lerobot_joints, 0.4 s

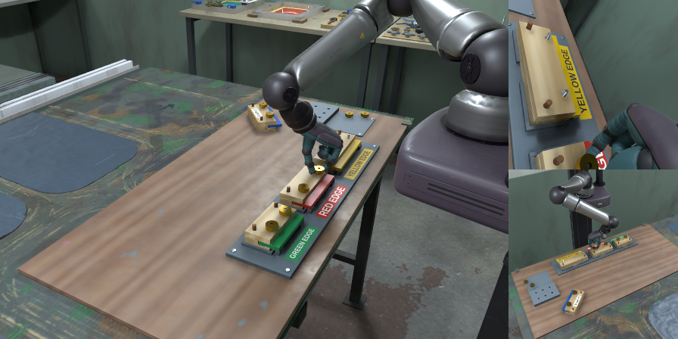R joints 39 80 62 111 97 -97 11, 390 -32 61, 1 0 -100, -54 -84 0, 10, tips 15 29 124, 15 62 126, 7 45 62, -10 43 56, -22 41 51. Torso joints 778. Base. Camera -96 808 602, 55 -67 -50, -77 -64 1
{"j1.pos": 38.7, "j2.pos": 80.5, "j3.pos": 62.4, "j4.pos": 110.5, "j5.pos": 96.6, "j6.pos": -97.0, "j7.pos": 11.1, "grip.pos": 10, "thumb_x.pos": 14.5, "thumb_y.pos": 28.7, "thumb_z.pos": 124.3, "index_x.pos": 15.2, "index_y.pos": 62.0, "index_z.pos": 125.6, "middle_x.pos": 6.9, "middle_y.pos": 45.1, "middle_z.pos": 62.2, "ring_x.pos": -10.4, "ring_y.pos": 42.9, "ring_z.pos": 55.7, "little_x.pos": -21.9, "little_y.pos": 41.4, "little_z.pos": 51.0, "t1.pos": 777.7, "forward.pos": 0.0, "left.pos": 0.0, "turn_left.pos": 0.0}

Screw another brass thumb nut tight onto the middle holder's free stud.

{"j1.pos": 48.1, "j2.pos": 85.2, "j3.pos": 66.4, "j4.pos": 98.5, "j5.pos": 118.6, "j6.pos": -91.6, "j7.pos": 44.2, "grip.pos": 0, "thumb_x.pos": 19.2, "thumb_y.pos": 49.4, "thumb_z.pos": 118.3, "index_x.pos": 17.9, "index_y.pos": 44.9, "index_z.pos": 119.6, "middle_x.pos": 6.8, "middle_y.pos": 45.2, "middle_z.pos": 62.2, "ring_x.pos": -10.7, "ring_y.pos": 42.4, "ring_z.pos": 55.8, "little_x.pos": -21.4, "little_y.pos": 41.1, "little_z.pos": 51.7, "t1.pos": 778.1, "forward.pos": -0.1, "left.pos": -0.1, "turn_left.pos": 0.0}
